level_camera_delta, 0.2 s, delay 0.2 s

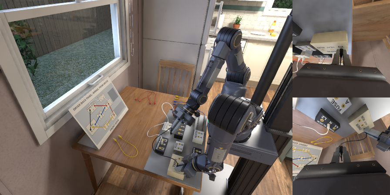R 155 654 657, -57 75 -34, 51 0 -86, 10. L 174 770 511, -52 78 36, -57 0 -82, 10. Base. Camera 837, 1 56 83, 100 -2 0

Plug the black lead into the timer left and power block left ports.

R500500500500500500490 L500500500500500498512 B500500500
